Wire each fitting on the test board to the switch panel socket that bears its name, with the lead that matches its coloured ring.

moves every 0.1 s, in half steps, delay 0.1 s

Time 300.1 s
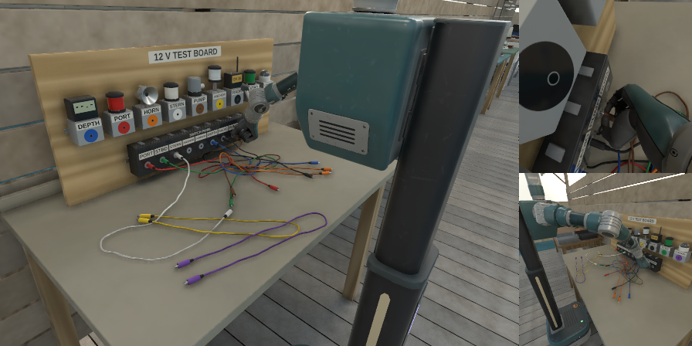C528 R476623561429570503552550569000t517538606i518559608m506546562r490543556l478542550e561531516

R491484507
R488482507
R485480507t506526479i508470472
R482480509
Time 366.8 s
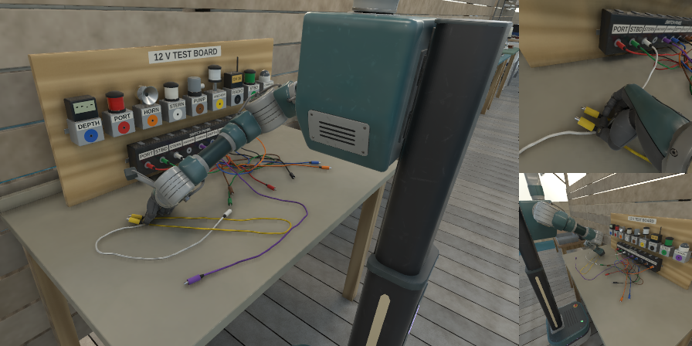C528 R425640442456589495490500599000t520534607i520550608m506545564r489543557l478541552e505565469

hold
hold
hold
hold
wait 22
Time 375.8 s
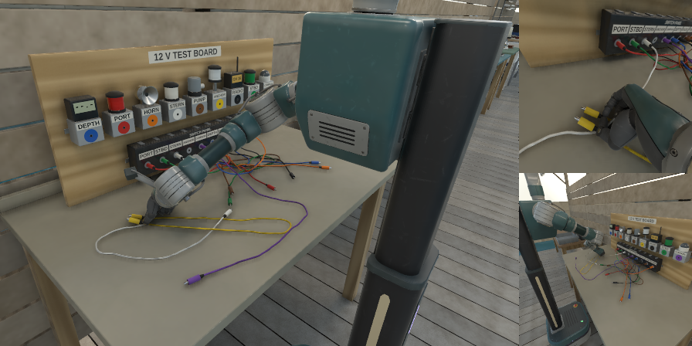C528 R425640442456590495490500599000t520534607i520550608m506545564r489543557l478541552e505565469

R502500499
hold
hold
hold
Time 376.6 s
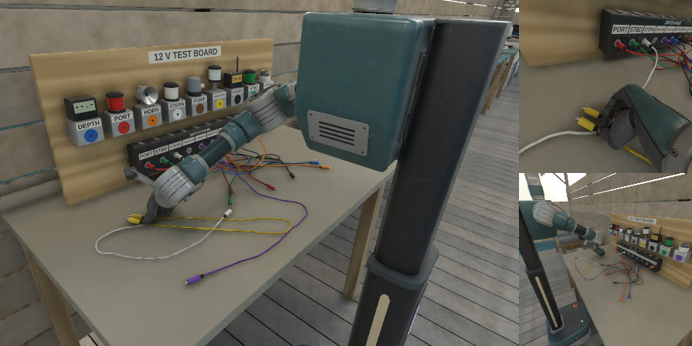C528 R425640442456590495490500599000t519534607i519550608m506545564r490543557l478541552e505565469

Rt498495500i498514500m500499505r500498508l501498506
Ri498512501m500500503l500499504
Rt498496501i499505501m500500502
R500500497m500501504r500500502l500500502
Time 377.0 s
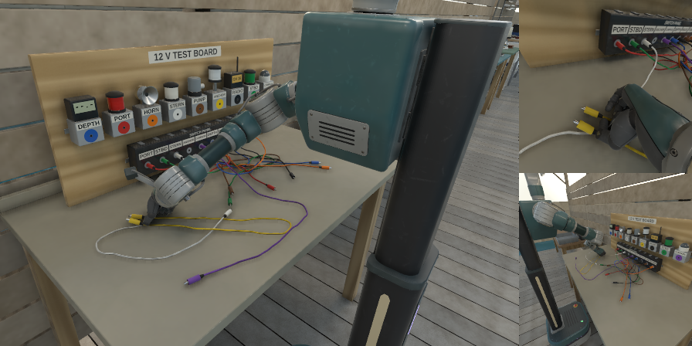C528 R425640442456590496490500599008t519531606i518564607m506543571r490540565l479539558e505565469

Rt498496501
R499494496
R499488496t498497501
R496478495
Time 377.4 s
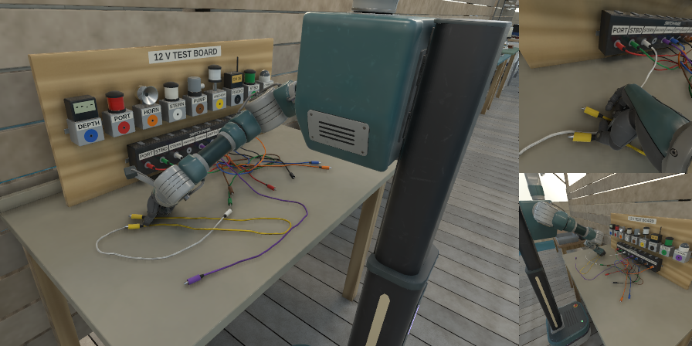C528 R425639442456590495490500599012t517527607i517565608m506544574r490541566l479539560e505565469

R492470493t500501500
R488472491t501502500
R486478488e497502492
R488486491
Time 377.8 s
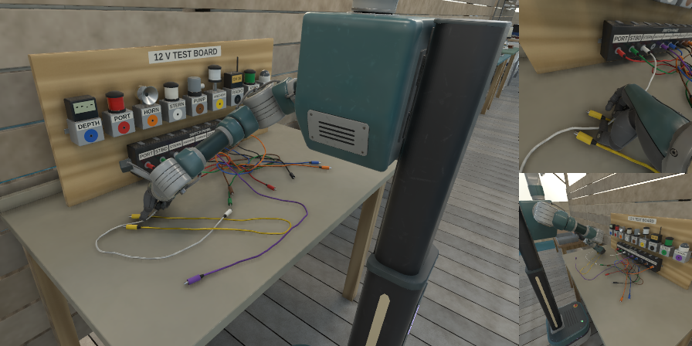C528 R423634441456590496490500599011t517528607i517565608m506544574r490541566l479539560e504562470

hold
hold
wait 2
R495504504t500499500i500501500
R489510509e507514492
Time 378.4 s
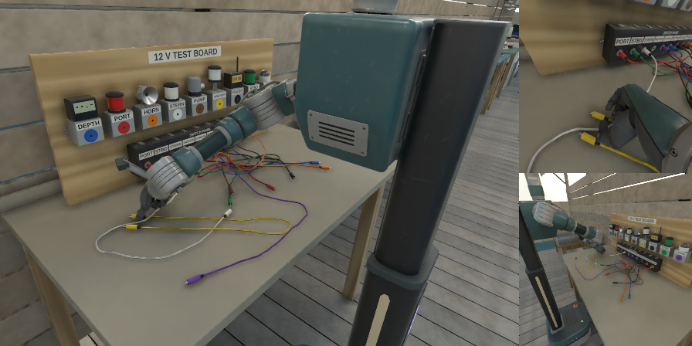C528 R422633440456590496490500599011t517529607i517565608m506544574r490541566l479539560e503563469

R488520507e510522487
R491526505
R496524501
R500520500
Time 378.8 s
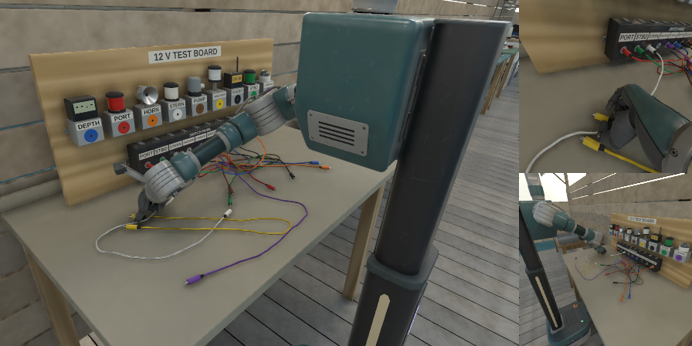C528 R419637442456590496490500599012t517528607i517566608m506544574r490541566l479539560e504566466

R502516499
R502512499
Rt500500499
hold
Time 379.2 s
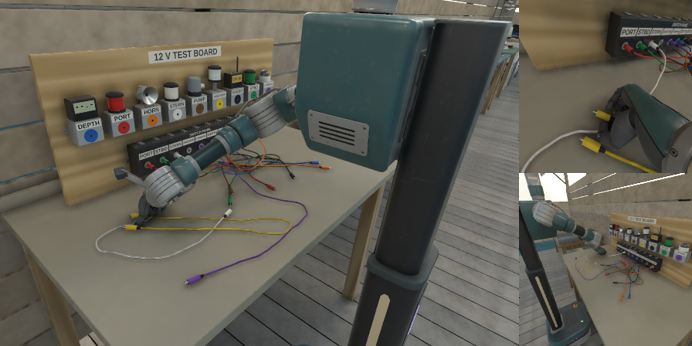C528 R419640442456589496490500599012t517528607i517566608m506544574r490541566l479539560e504567465

Rt500503500i500497500
Rt500505501i500495500
hold
Rt500504500i501495500
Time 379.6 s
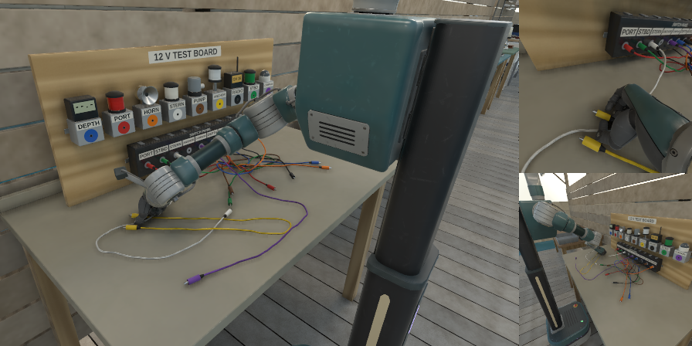C528 R419640442456589496490500599008t518530607i518562608m506544574r490541566l479539560e504567465

Ri501495500
Rt500503499i501495500
Rt499504500i500495500
Rt499501499i500498499
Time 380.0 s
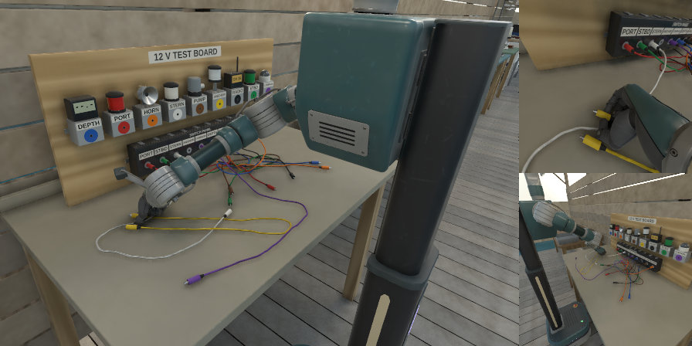C528 R419640442456589495490500599004t518532607i519557608m506544574r490541566l479539560e504567465

Rt500506497i501494497m500500498r500500498l500501498
Rt500511494i502490494m500500497r500500497l501500497
Rt500512494i502489494m500500497r500500497l501500497
Rm500500497r500500497l501501497
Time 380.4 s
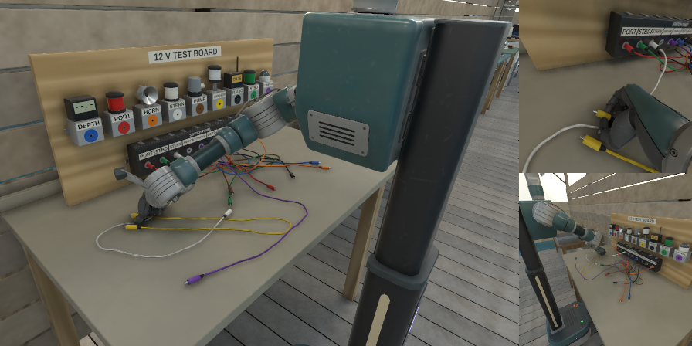C528 R419640442456590496490500599001t518533606i519556607m507544572r490541564l479539558e504567465

Rm500500497r500500497l501500497
Rt500511495m500500497r500500497l500500498
Rm500500497r500500497l500500498
hold
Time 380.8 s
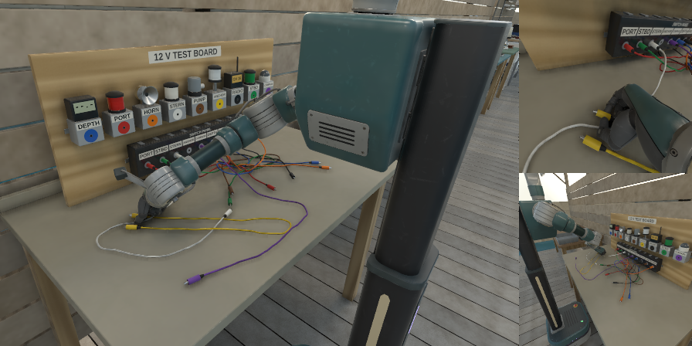C528 R419640442456589496490500599001t518534606i519556608m507544568r490541561l479539555e504568465

Ri502489494m500500497r500501497l500501498
hold
Rm500500497l500501498
Rm500501498r499501498
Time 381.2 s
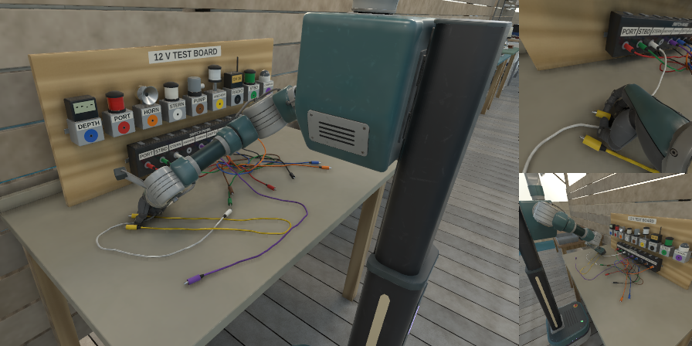C528 R419640442456589496490500599001t518534606i521556608m507544565r490541558l479541552e504568465

hold
Rt501512494i501488493r500501499l500501499
R503498500t502521487i502480486m500500501r500501500l500500501
R503492500t504529478i506473477
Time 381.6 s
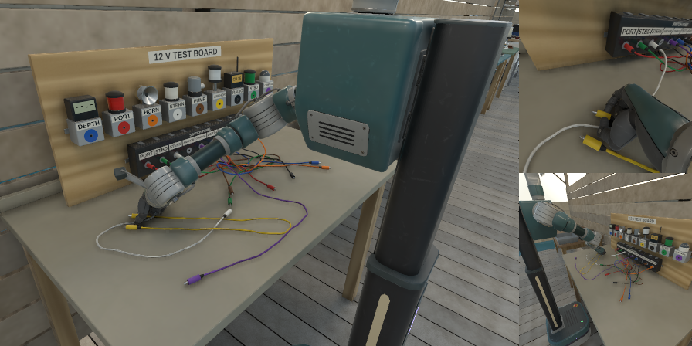C528 R419640442456589496490500599001t518534606i519556608m507545563r490542556l478542551e504568465

R502474499t504530478m499500500l501500500
R502454499t504526482i506476481m500500498r500501499l500501499
R508430507500508500500t503522486i505478485r500501498l500501498
R515414519500516500500t502518489i504482488m500501497r500501498e488450537
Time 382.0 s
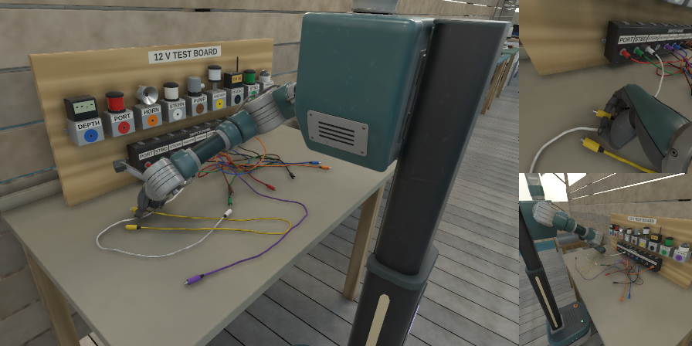C528 R420634442456590496490500600000t518535606i519555608m506545563r490543556l478542551e504565467

R532426541500524500500t502517490i504483489m500501499e489432547
R548452564500528500500t502520487i504480486e502438554
R560478580499530498500t503523484i505477483m500499501r500500501l500500501e517454558
R564490584499532498500t503526482i506475480e528472555
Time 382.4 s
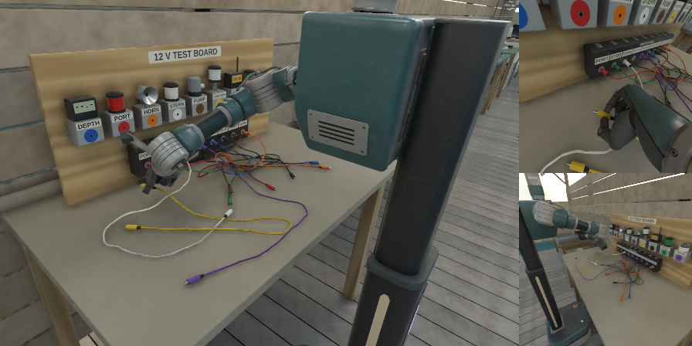C528 R427621453455589504508500600001t518535606i519556608m506546561r490544555l478542550e503554477

R562494586502532499500t504528479i506473477
R561496584502530499500t504527481i506475479
R563496583499530498500t503524484i505477482e536478546
R563496583499530498500t503520487i505480486m500501499r500500499l500500499e527456545
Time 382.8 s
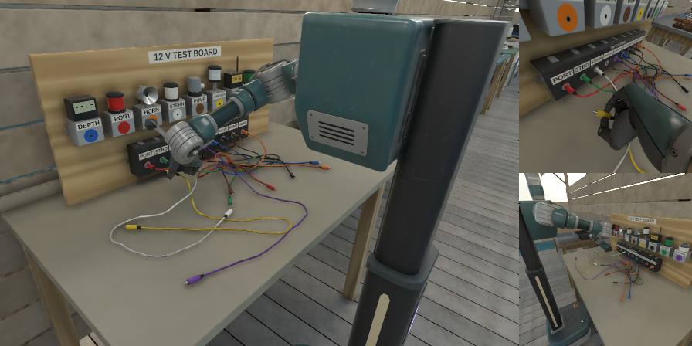C528 R438620470457590512528500596000t518535606i519556608m506545562r490544556l477542551e511550488

R560494583500530497500t502516490i503483489e531458542
R560494583500530497500t502516491i503484490e538476539
R554498588500530500500t502515491m500500501l501500500
R542504592500530500500
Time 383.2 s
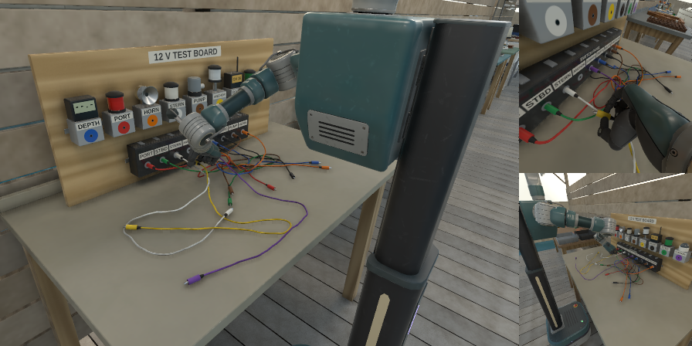C528 R453619491462590522551500586001t518535606i519556608m506546561r490544555l477542550e518542498

R514510586500524497500r500500501l501500501
R483518575500514497500
R467520554500506500500t502516491i503484489
R467516536t502519489i503481487
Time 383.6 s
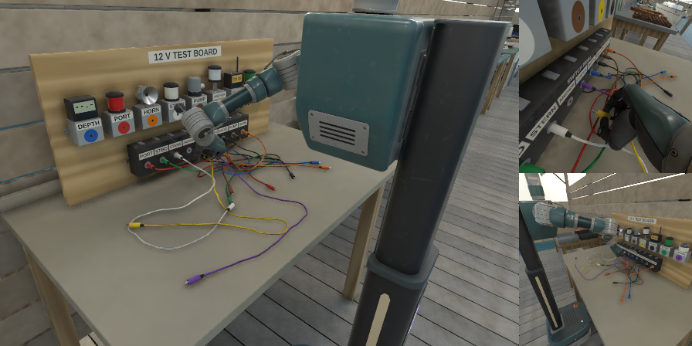C528 R455621507466590527562500578001t518535606i519556608m506546562r490544556l478542551e522542501

R478508517t503522486i505479484
Rt503524484i505477482
R500500497t502520488i504481486r499500499l500500499
Rt502516492i504484490
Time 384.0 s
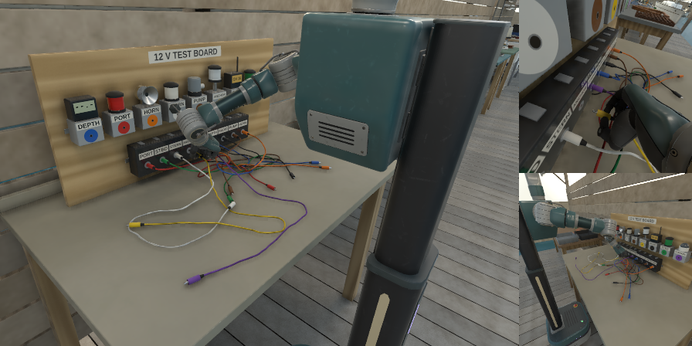C528 R450624512466590527563501578001t518535606i519555608m506546562r490544556l478542551e520544499

Rt502515492i503485490
hold
R499498498
R494500505501502502500
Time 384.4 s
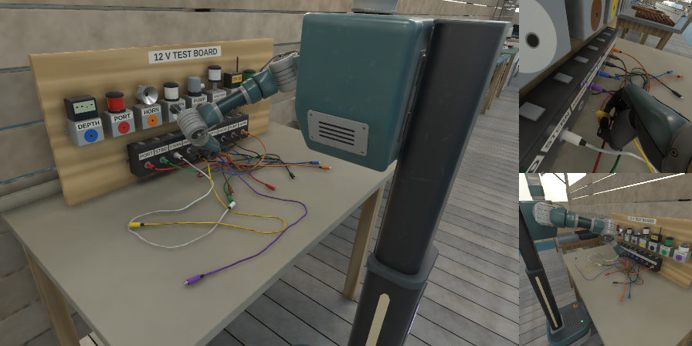C528 R450624512466590527563500578001t518534606i519555608m506546562r489543555l478542550e520544499

R489502509503504500500
R486504511503506500500
R485502510
R487498510501504502500
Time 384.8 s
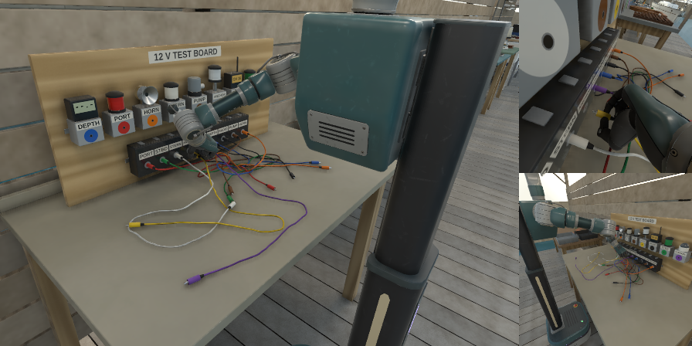C528 R447624515467590529565500576001t518534606i519555608m506546562r489543555l478542550e518545497

R488496507
R491498505
R494498502
R496498501
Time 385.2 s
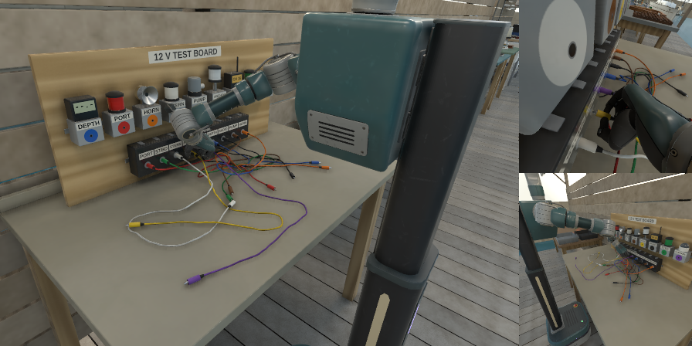C528 R445624517467589530566500575001t518534606i519555608m506546562r489543555l478542550e516545495

R496496501501500502500
R496494501502502503500t502516491i503484489r500500501l501500501
R496492501507502505500t502519489i504481487m500499501
R496490501508502507500t503522486i505479484
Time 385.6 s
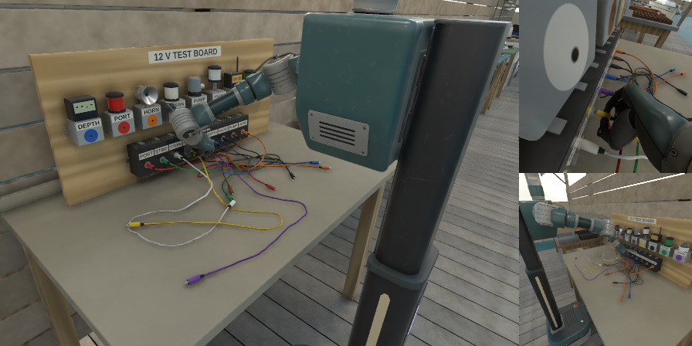C528 R445624517466589531567500574001t518534606i519555608m506546562r489543555l478542550e516545495

R496490501506502508500t504525483i506476481
R496492501504502505500t505528480i507474478
Rt506530477i508472475
R497492500i508472474
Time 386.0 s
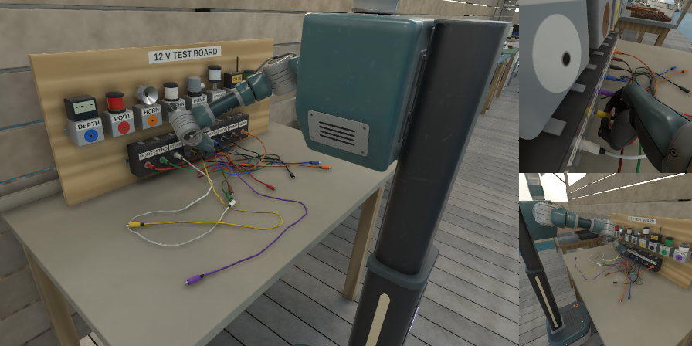C528 R444623517463586534568500573000t517535606i519556608m506545563r490543556l478542551e516545495

hold
hold
R495492504501498502500
R492490506501496502500
R489488509
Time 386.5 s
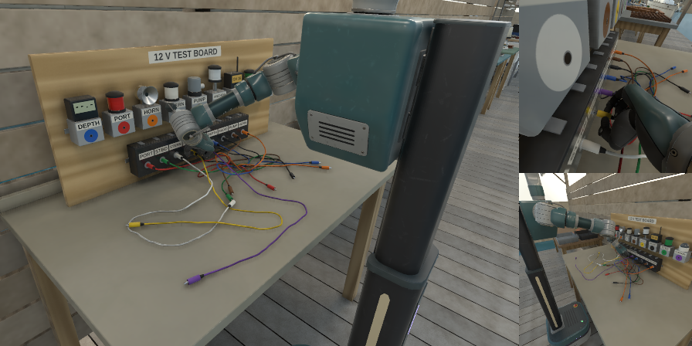C528 R444623517463586534568500574000t517536606i518556608m506545563r490543556l478542551e516545495

R487488510
R485488510
R485488510
R483488511
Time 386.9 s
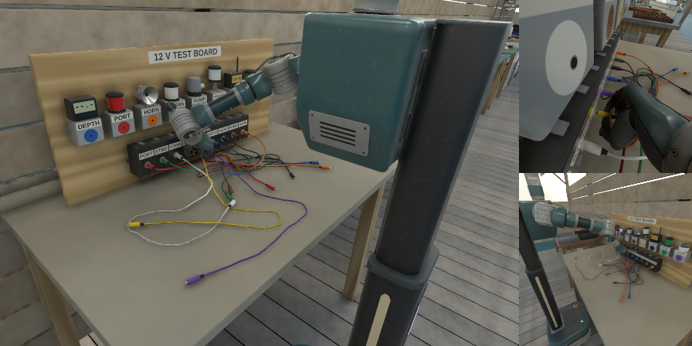C528 R443623518463587533567500574000t515537606i518557608m506545563r490543556l478542551e515545495

R481490512
hold
hold
R488490507
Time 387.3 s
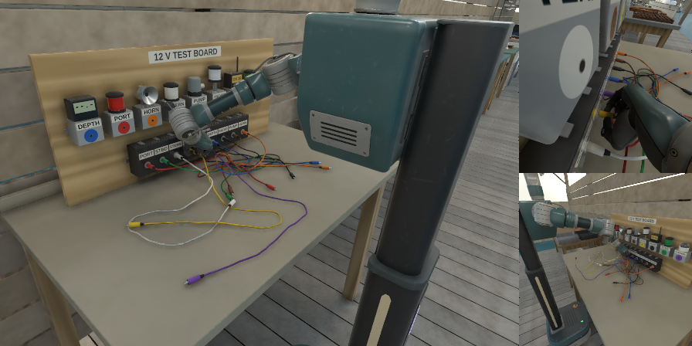C528 R442623519463586534567500574000t513537605i518558608m506545563r490543556l478542551e515545494

hold
R496490501
R499492498
R502494496
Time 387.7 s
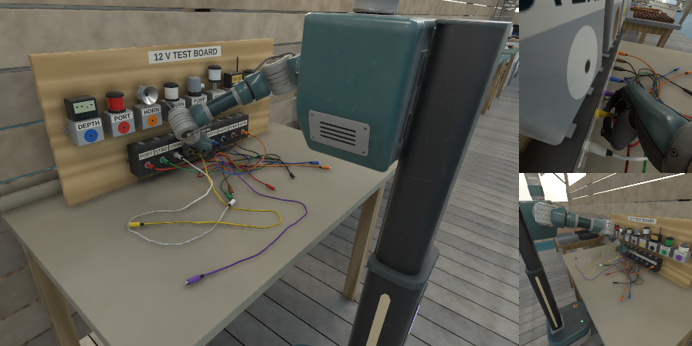C528 R442623519463586534567500574000t513537605i518558608m506545563r490543556l478542551e515545494

R505496493
R505496493
hold
hold
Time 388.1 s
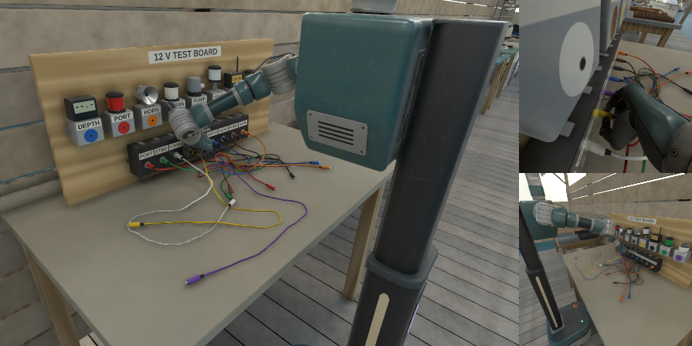C528 R442623519462586534567500575000t515537606i518557608m506545563r490543556l478542551e515545495

hold
hold
R502498496t506528477
hold
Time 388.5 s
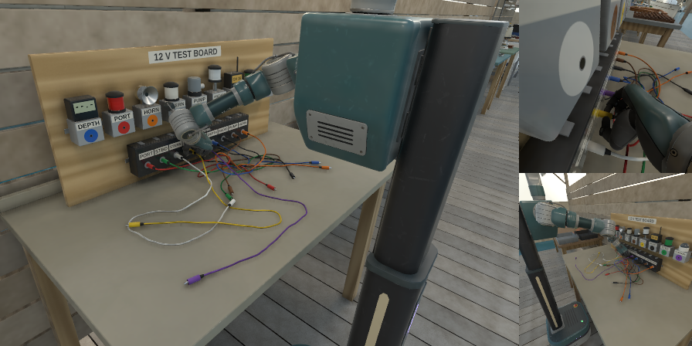C528 R442623519462586534567500575000t515537606i518557608m506545563r490543556l478542551e515545495

hold
hold
Rt504519488i505479487
Rt501503498i501496498
Rt500499500i500501500
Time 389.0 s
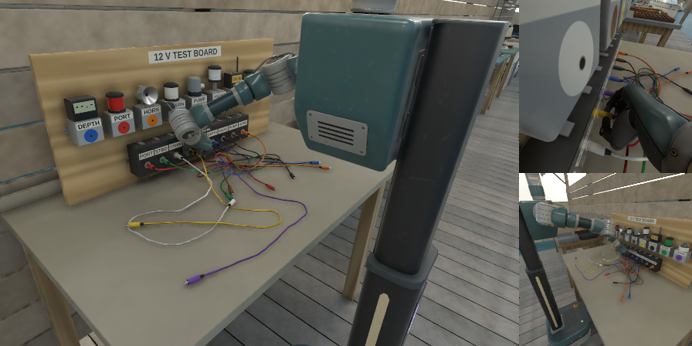C528 R442623519462586534567500575000t515537606i518557608m506545563r490543556l478542551e515545495

R502498496t500499500i500502500
Rt500499499i500502499
Rt500498499i499502499
Rt501493500i499506499m500499503r500498502l500499502
